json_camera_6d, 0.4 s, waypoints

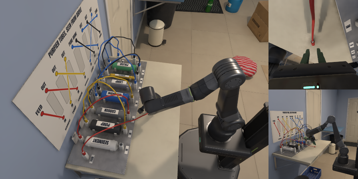R 137 90 1117, 32 28 91, -72 -54 42, 25. Base. Camera 999, 0 -61 -79
{"arm": {"position": [0.137, 0.090, 1.117], "rotation": [-0.610, 0.792, -0.029, -0.725, -0.543, 0.424], "gripper": 0.025}, "base": [0.000, 0.000, 0.000]}

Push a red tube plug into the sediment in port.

{"arm": {"position": [0.137, 0.112, 1.144], "rotation": [-0.620, 0.784, -0.036, -0.718, -0.548, 0.428], "gripper": 0.025}, "base": [0.000, 0.000, 0.000]}
